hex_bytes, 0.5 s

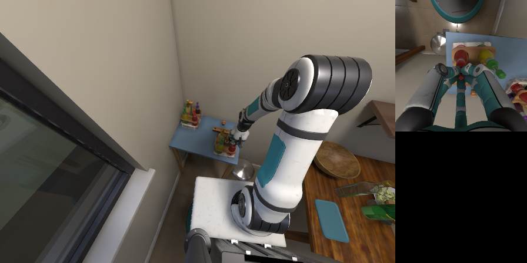R 247 751 421, 0 100 0, -41 0 91, 11, tips 0 -14 146, 13 -4 146, 8 11 146, -9 11 147, -13 -4 146. Base. Camera 945, 0 83 55, 100 0 0

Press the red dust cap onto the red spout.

801806750800800800D4380078980187E7DD80C84E87180E7B98718047887D1806800800800
